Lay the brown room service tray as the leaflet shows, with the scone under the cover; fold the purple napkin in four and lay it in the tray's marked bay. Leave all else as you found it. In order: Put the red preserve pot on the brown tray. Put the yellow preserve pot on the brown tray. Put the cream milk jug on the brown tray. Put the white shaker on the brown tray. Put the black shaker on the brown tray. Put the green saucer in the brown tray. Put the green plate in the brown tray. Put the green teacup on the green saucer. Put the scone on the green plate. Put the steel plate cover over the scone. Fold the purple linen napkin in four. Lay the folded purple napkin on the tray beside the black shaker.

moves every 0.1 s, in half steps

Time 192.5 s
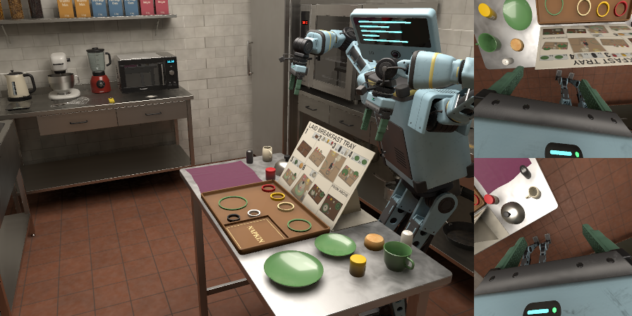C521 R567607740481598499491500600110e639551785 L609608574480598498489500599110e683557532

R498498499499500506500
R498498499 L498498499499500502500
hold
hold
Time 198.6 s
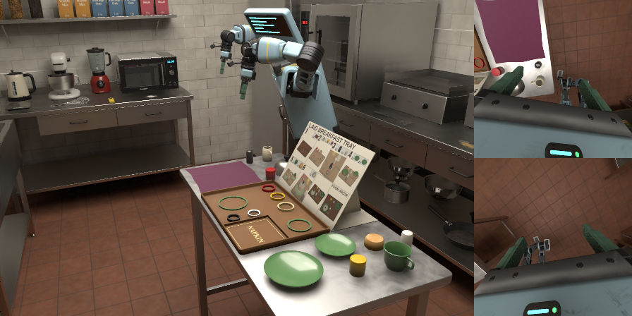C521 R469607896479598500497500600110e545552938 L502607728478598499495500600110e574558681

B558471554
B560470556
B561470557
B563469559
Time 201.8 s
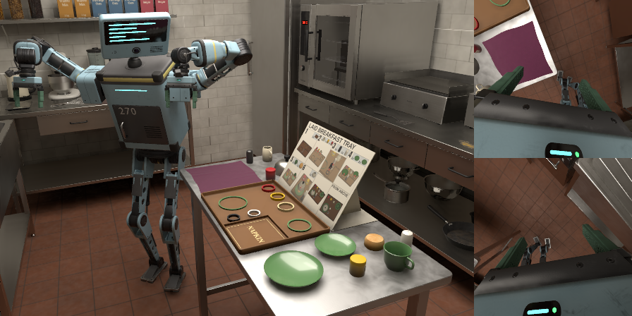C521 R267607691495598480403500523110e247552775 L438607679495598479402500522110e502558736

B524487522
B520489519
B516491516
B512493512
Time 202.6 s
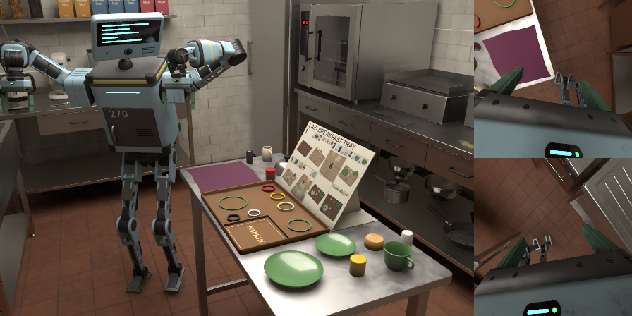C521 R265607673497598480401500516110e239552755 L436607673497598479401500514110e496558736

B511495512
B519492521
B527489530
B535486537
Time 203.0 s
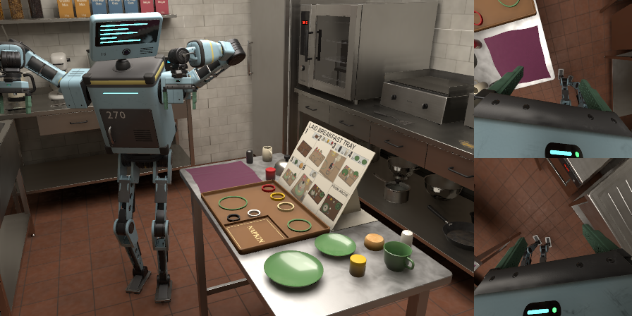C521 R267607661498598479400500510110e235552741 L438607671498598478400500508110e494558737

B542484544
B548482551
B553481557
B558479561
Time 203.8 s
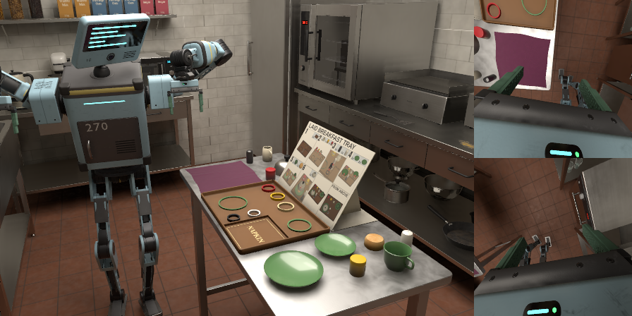C521 R291607586505598480403500475110e234552650 L448607655506598479404500473110e478558736

B567477571
B566477570
B563477568
B560478565
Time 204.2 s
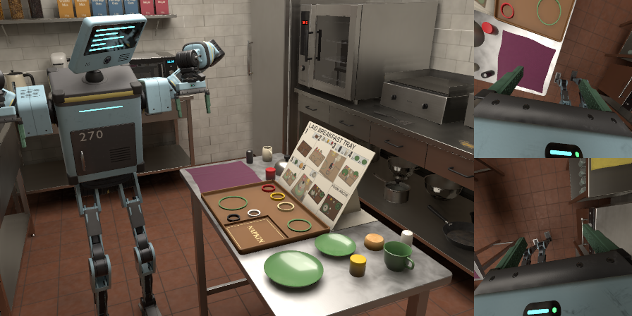C521 R319607546509598482411500455110e249552597 L457607647510598481411500454110e469558732

B556479561
B552481555
B546483549
B540485544
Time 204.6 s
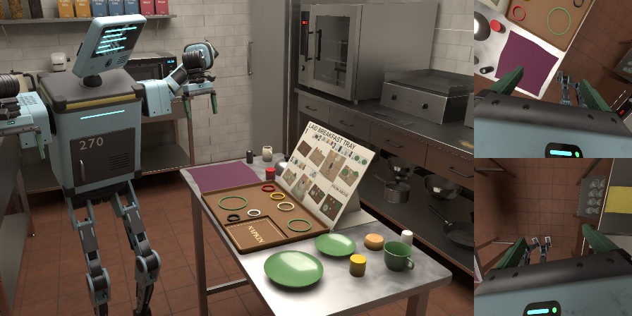C521 R346607519512598483420500440110e269552558 L465607642513598483421500439110e462558729

B534487537
B527489529
B519492520
B511496512
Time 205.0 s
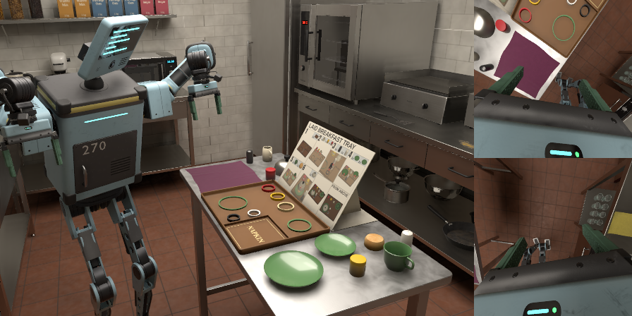C521 R363607507513598485426500433110e282552538 L470607640515598484427500432110e459558726

B504498505
B502498506
B505496513
B510493522
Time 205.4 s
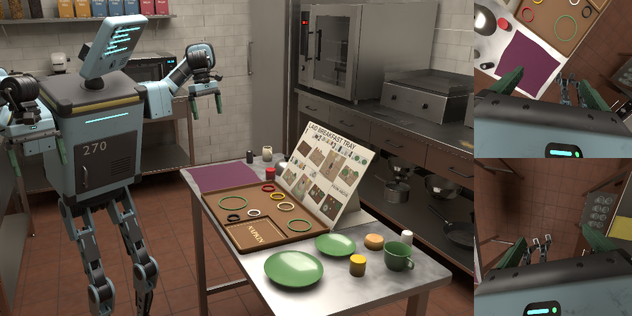C521 R366607506514598484427500431110e285552534 L470607642515598484428500430110e457558727

B515489531
B519487539
B523485546
B526483553
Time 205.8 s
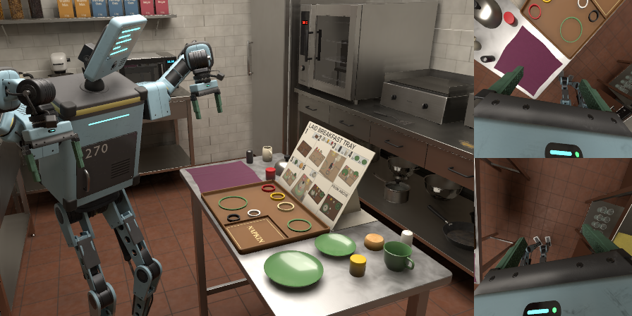C521 R383607499516598486435500424110e299552518 L471607646517598486437500423110e449558728

B529481560
B532479566
B534478570
B536477574
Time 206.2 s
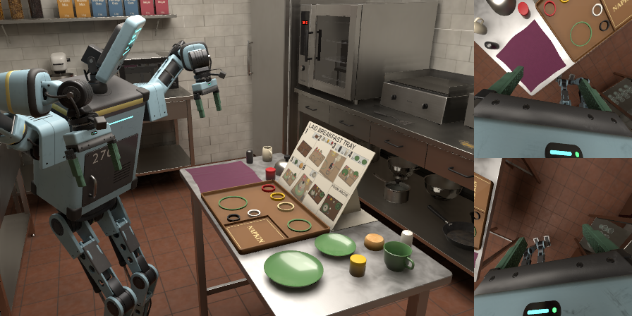C521 R415607491518598490451500413110e328552494 L472607652519598490453500412110e434558730

B537476577
B539476580
B540476582
B540475583
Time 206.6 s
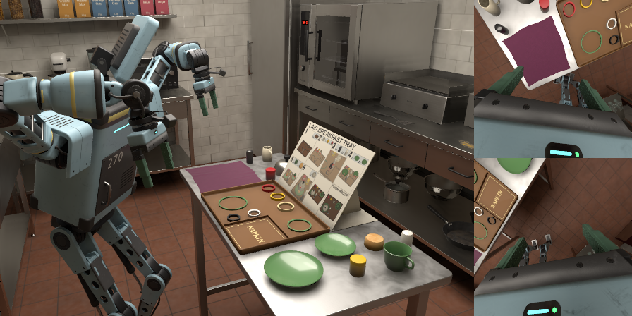C521 R454607491520598494474500404110e370552473 L471607661521598495475500403110e416558727

B540475582
B540475581
B539476580
B537477577
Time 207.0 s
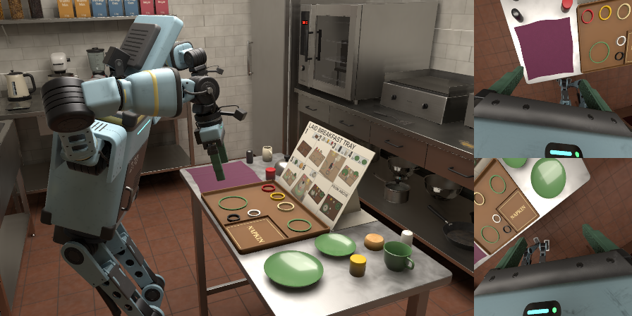C521 R493607500521598499498500400110e416552463 L469607670522598500500500400110e399558720

B535478572
B532479568
B530480562
B527482556
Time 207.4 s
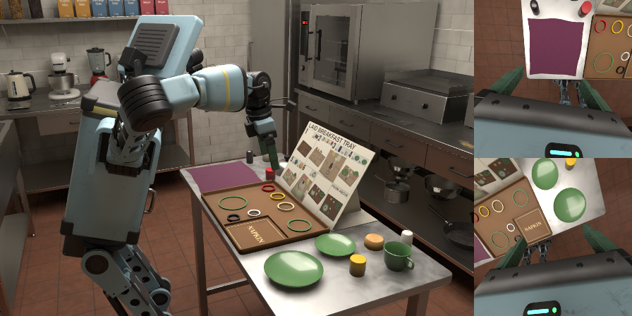C521 R524607516520598504519500402110e455552463 L465607677521598505520500402110e386558711

B524484550
B520486543
B516489535
B512492526
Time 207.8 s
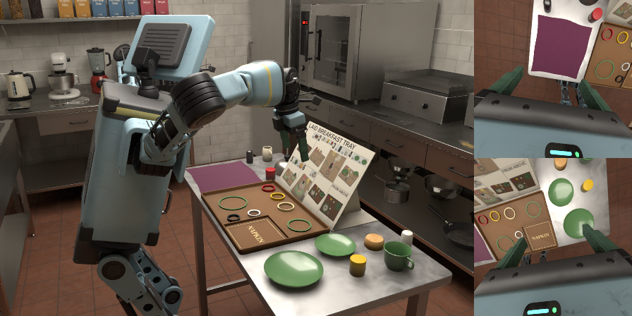C521 R542607529519598506532500405110e481552467 L462607680520598507533500406110e378558704

B508494518
B504496509
hold
hold
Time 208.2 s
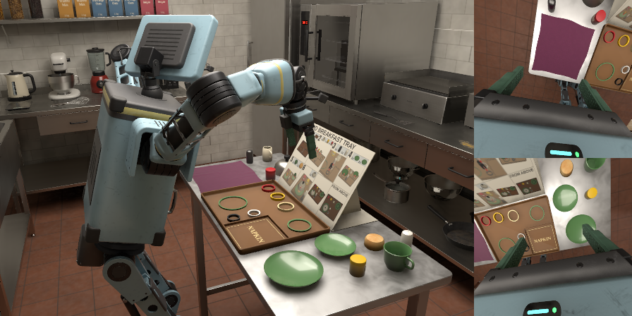C521 R546607532519598507535500406110e487552469 L461607681520598508537500407110e377558702

hold
hold
hold
hold
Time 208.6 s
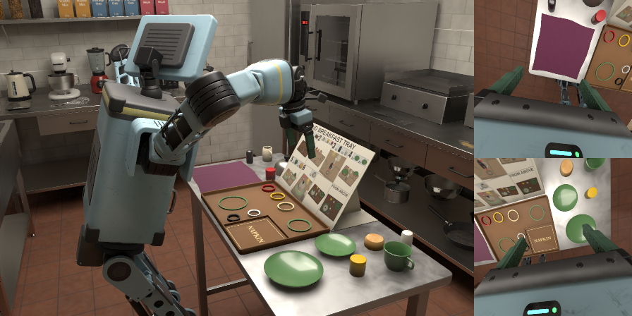C521 R545607532520598507535500406110e487552469 L460607681520598508536500407110e377558702

hold
hold
hold
L499500502
L498502510
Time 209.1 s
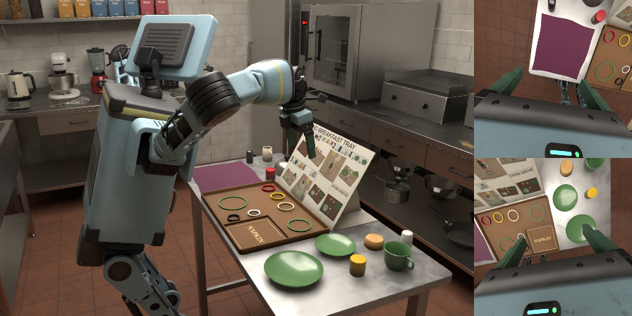C521 R545607532520598507535500406110e487552469 L460607681520598508536500407110e377558702

L495504520499500497500
L493506528e482524509
L491508538499500497500e480528510
L488514543497500496500e479538512
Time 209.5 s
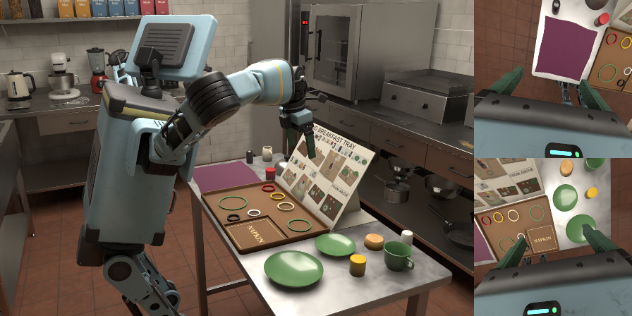C521 R545607532520598507535500406110e487552469 L458609688522597507536498407110e373563704

L488520548496502498500e478548518
L488528548496504498500e482556520
L490534549496506498500
L492542545496508500500
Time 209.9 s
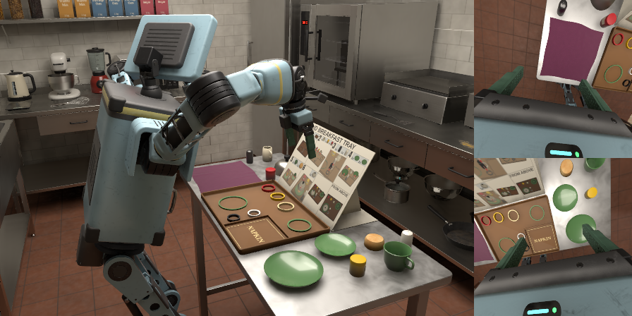C521 R545607532519598507535500406110e487552469 L456616699524597503533495406110e369576709

L497548539497512501500e500572522
L502554532496514503500e511574523
L510558525496518503500e518574522
L516558517498522504500e525572521
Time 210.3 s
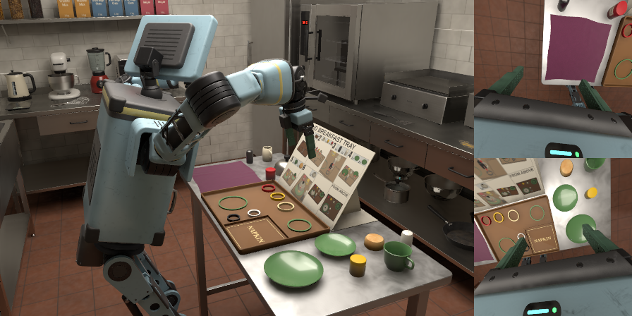C521 R545607532520598507535500406110e487552469 L458628705522598497521492403110e371591714

L523558508500524504500e536566522
L529556500501526507500e544562519
L532554493501528507500e552556516
L533546491504528506500e552544511
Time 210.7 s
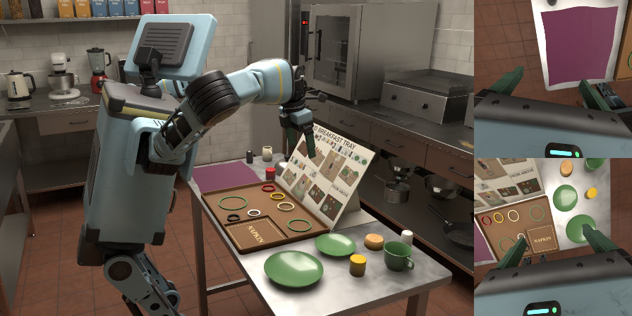C521 R545607532519598507535500406110e487551469 L464640705516598493501493400110e380605717

L532540489506526507500e553536510
L533528487506524505500e548526507
L529526485506524505500e544520505
L526520488507520503500e539514503
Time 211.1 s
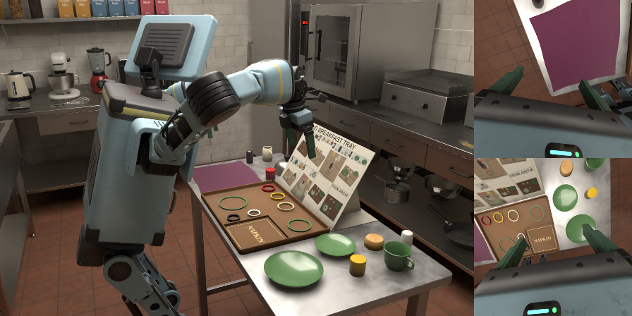C521 R545607532520598507535500406110e487552469 L471646702511599496483498401110e390611719

L520516492505516504500e532510502
L514510493505512503500e524506500
L509506495504506502500e515504501
hold
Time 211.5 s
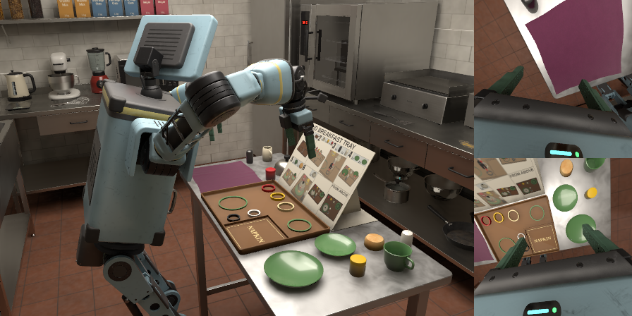C521 R545607532520598507535500406110e487552469 L473648701508600498476500403110e396613719

L500502500500500500500
hold
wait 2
R500500496
R502500486500502500500
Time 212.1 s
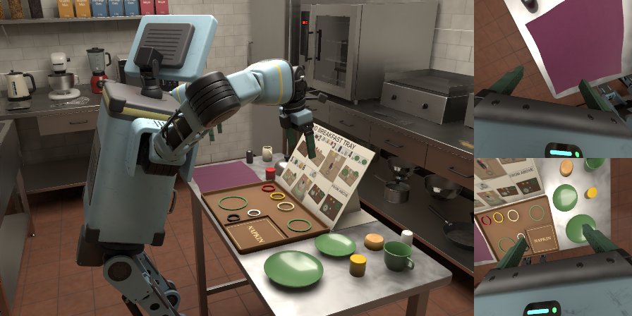C521 R545607532520598507535500406110e487552468 L473648701509600498476500403110e396613719

R504500473
R505500462499504497500e483508479
R503502451499504497500e477510474
R501504441498504499500e476518466
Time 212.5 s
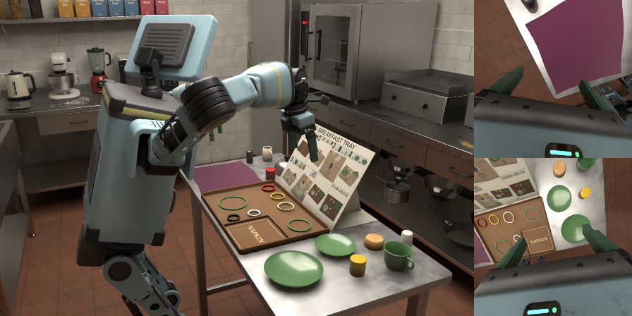C521 R546607524521598506533499405110e484554464 L473648701509600498476500403110e396613719

R500508434500504500500e476528462
R500514429500504500500e473532459
R497520428500504500500e474540457
R495526431501504503500e476546458
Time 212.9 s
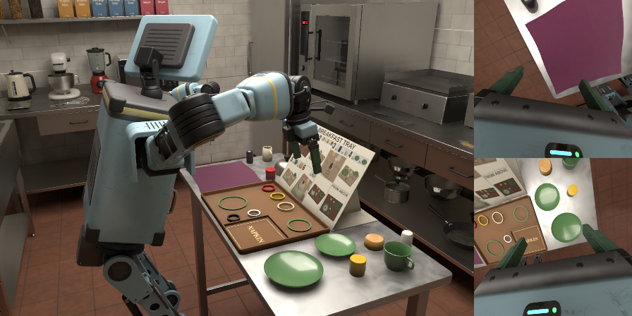C521 R546610510521598506530500405110e478562455 L473648701509600498476500403110e396613719

R491536434e479552459
R491542440502498505500e481558460
R488548450502494505500
R489556464504492506500
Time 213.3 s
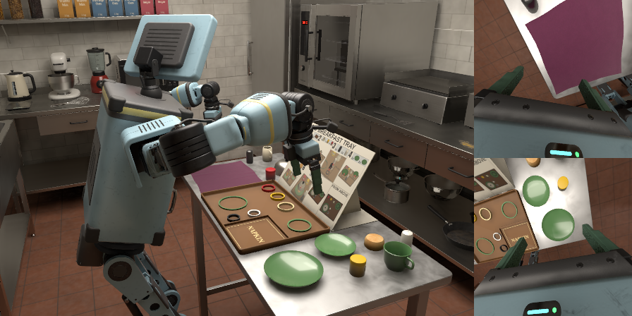C521 R544619497518598508531502405110e474574446 L473648701509600498476500403110e396613719

R489558477503488508500e500572476
R492560489501484507500e509576482
R492560503501482507500e514574489
R495556515501478507500e521568497
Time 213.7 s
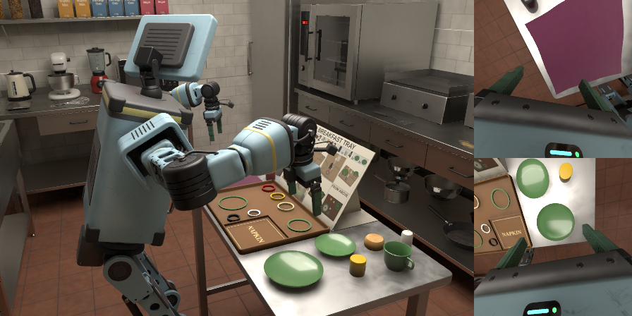C521 R542632495512599512542506409110e475590442 L473648701509600498476500403110e396613719

R496552527500476504500e531564506
R499548535500474504500
R500542542498472504500
R501536545496472503500e540546519
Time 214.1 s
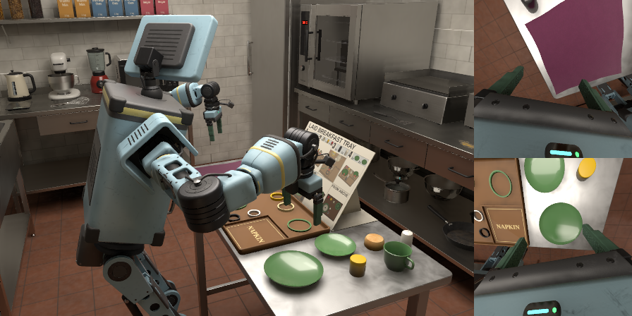C521 R542642502506599514559508419110e483604444 L473648701509600498476500403110e396613719

R503528546496472500500e540534523
R503520546495472497500e539526525
R501520545494474499500e537524524
R502512538494478499500e532516522
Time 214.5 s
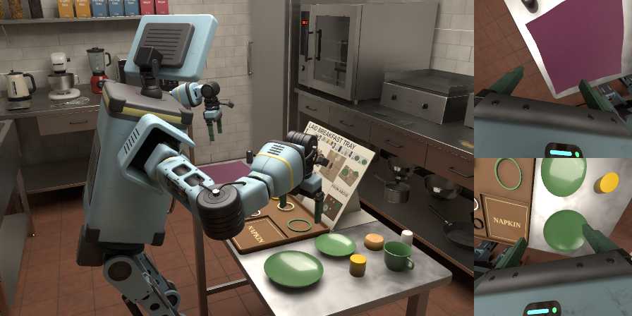C521 R542647512504599511574504433110e491610449 L473648701509600498476500403110e396613719

R503508535496482498500e526512519
R502504528496484498500e523506517
R501506521496488498500
R502502514496492498500
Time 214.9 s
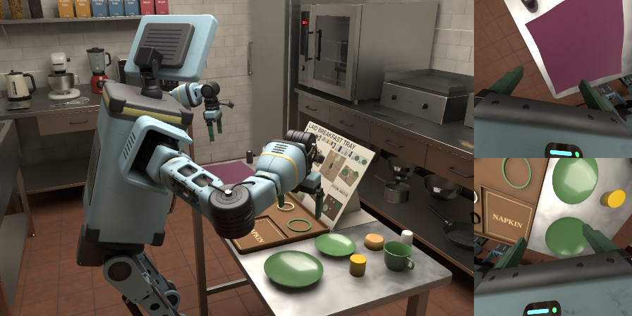C521 R543648518505600508582501442110e496612453 L473648701508600498476500403110e396613719

R501500507498496499500
R501500503500498500500
R500500500
hold
hold
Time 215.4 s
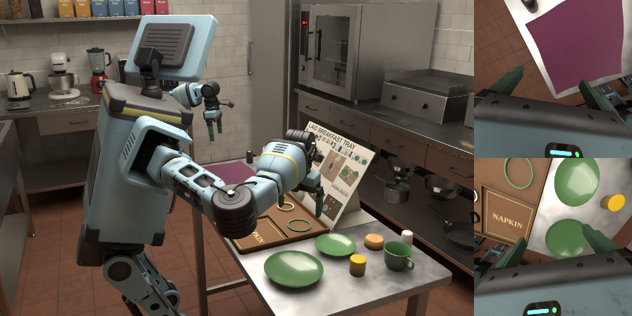C521 R543648519505600507583500444110e497613454 L473648701509600498476500403110e396613719

R517508488500502500460 L519506487499500502460
R536516475497502501460 L539512474499500502460
R557526463496504503468 L562518458501498503460
R570532456496504503500 L576520452501496503500
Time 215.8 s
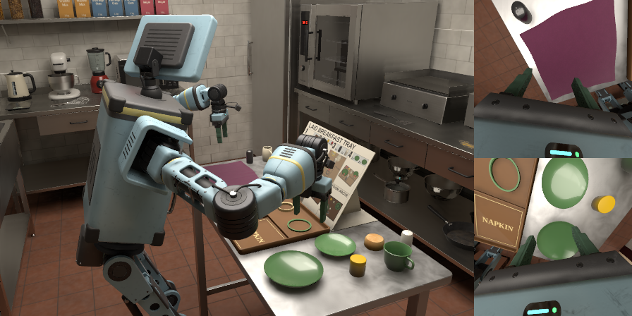C521 R552652514503600506582500442068e498614455 L483651694507600498477500403072e406617718

R577536450496504503500 L583524446501496503500
R578534448495506502500 L583524446501496503500e599522474
R578534448495506502500 L583524446501498503500e593504471
R575534449496504500500 L582522448501498503500e589500467
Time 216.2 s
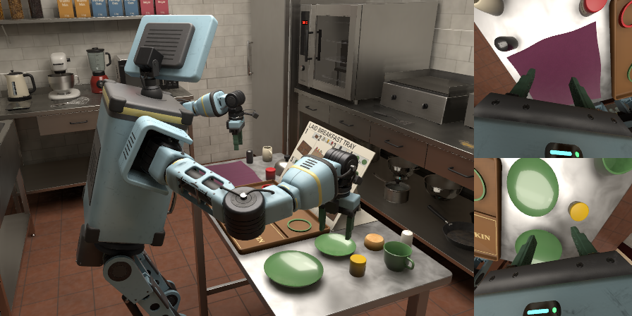C521 R569659503501600502579501439068e503617460 L501656683504600499479500402068e427622713

R575536449496504500500 L582524448501496503500e589506458
R571538454497504501500 L583526446501496503500e587510453
R547538471497504501500 L583524446501498503500
R522538486 L582524448501498503500
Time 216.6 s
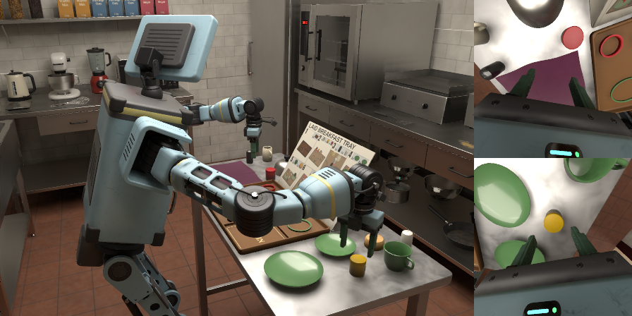C521 R581668495499600500578501437068e509620467 L519661671501600499482499402068e447623703

R507524494 L580522447502496501500
R501510498 L574526451502496501500
R500502500 L551532467500498500500
L525538485
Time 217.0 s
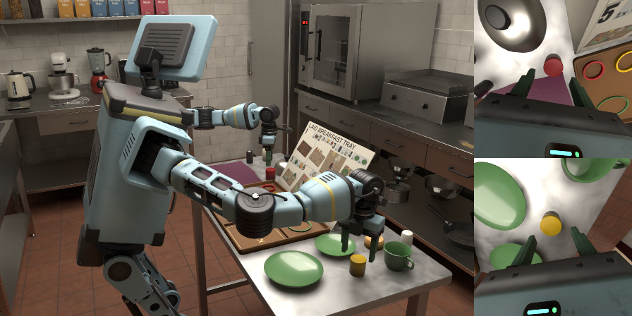C521 R582670494500600500578500437068e509621468 L532667662500600500484500401068e461624690

L508528497
hold
L500500500
hold
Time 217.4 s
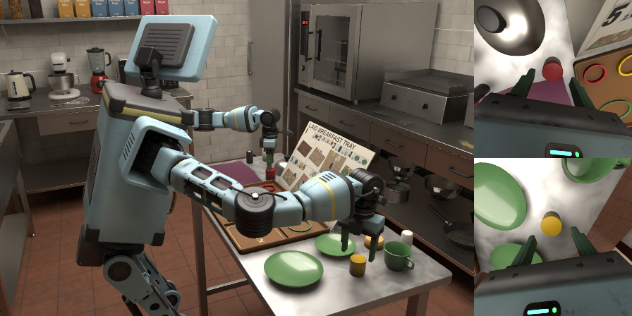C521 R582670495500600500578500437068e509621468 L533670662500600500484500401068e461626689

hold
hold
L504518500
L509536500
L509550500
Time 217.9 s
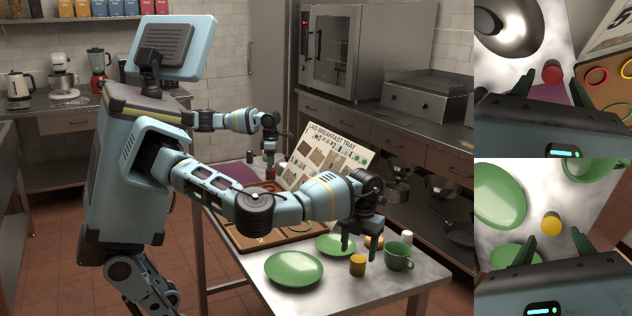C521 R582670495500600500578500437068e509621468 L534674662500600500484500401068e461627688

L504552502
L500546500
L500534500
L500516500
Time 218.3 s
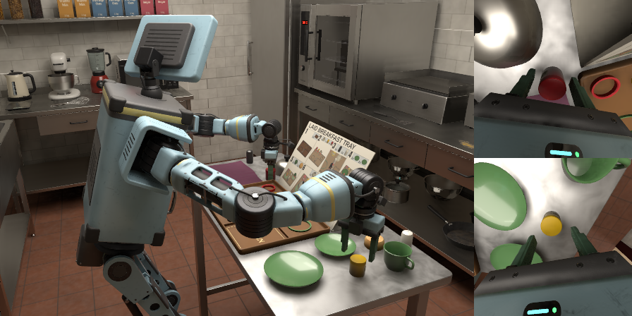C521 R582670495500600500578500437068e509621468 L535683662500600500484500401068e461632686

hold
hold
L500500500500500500470
hold
hold
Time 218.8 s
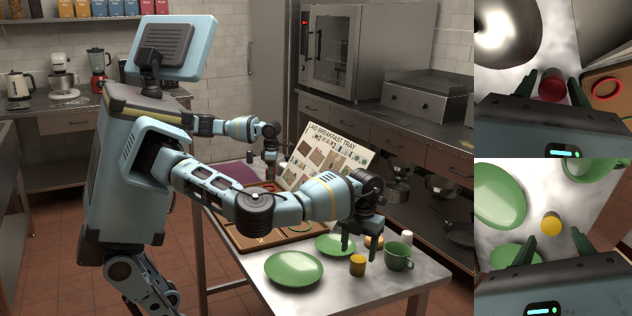C521 R582670495500600500578500437068e509621468 L535684662500600500484500401052e461632686

hold
hold
hold
L500496500
L499476497
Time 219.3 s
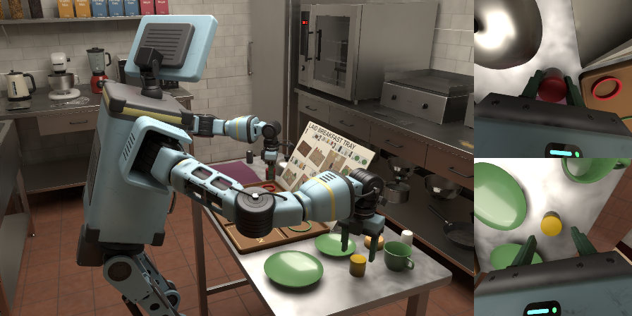C521 R582670495500600500578500437068e509621468 L534683662500600500484500401044e461632686

L498450490500502500500e506472507
L494428471500508500500
L490420451500514500500
L484438426499520502500
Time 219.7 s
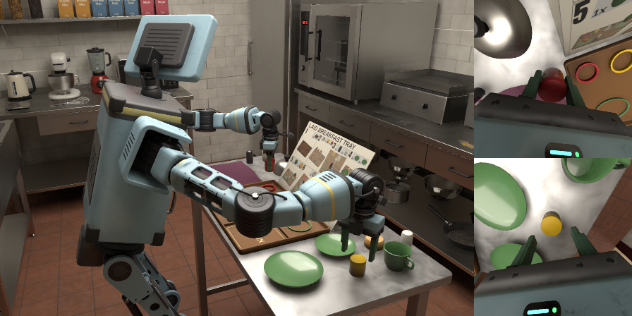C521 R582670495500600500578500437068e509621468 L533668654501600500476500403044e462626687

L480464411499524502500
L480506406500526500500
L482538416500522500500
L486554445499514502500
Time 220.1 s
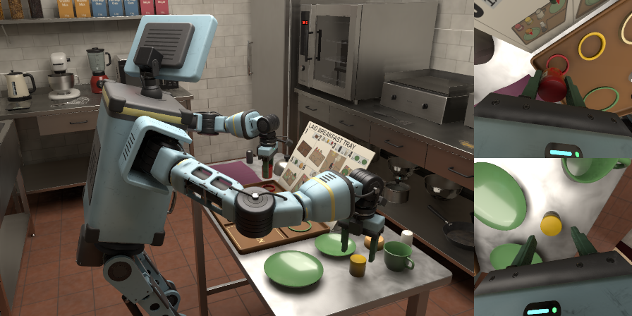C521 R582670495500600500578500437068e509621468 L529671636500600500460500408044e466628681

L494548475
L498530495
L500512500
L500502500
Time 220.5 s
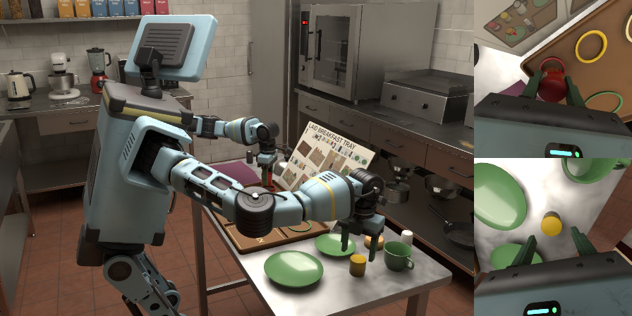C521 R582670495500600500578500437068e509621468 L528677634500600500459499409044e466632679

hold
hold
hold
L509504500
L513512500
